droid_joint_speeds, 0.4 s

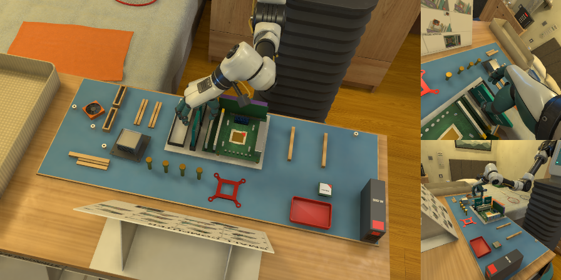R joints 33 -4 76 -39 -93 61, 554 -293 145, -1 -1 -100, 39 -92 0, 55, tips 15 12 125, 23 82 126, 7 82 125, -10 40 66, -22 39 60. Torso joints 454. Base. Camera 1259 -161 1113, -55 -7 -83, -20 98 5

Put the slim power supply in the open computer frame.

[-0.10, 0.02, 0.23, 0.29, 0.26, -0.65, 0.42, 0.000, 0.000, 0.000, 0.000, 0.000, 0.000, 0.000, 0.000, 0.000, 0.000, 0.000, 0.000, 0.000, 0.000, 0.000, 0.000, 0.000, 0.000, 0.000]
